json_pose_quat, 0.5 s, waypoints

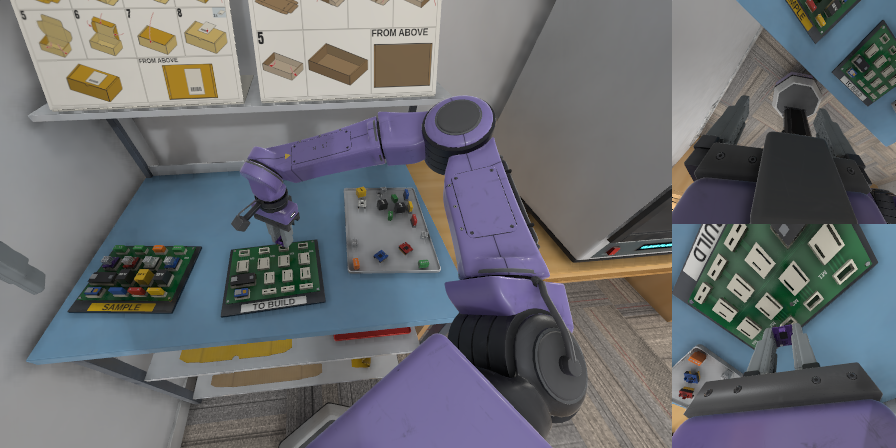R 524 -168 68, -1 0 -100, 88 47 0, 25. L 441 210 309, 0 0 -100, 0 -100 0, 94. Base. Head -35 48. Camera 115 -46 571, 55 -39 -74, -58 -82 0
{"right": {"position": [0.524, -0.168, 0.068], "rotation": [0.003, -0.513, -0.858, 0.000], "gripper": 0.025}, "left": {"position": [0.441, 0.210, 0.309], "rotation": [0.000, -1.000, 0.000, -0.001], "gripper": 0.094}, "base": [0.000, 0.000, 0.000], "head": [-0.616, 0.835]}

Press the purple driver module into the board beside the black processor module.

{"right": {"position": [0.537, -0.081, 0.065], "rotation": [0.002, -0.311, -0.950, -0.001], "gripper": 0.000}}
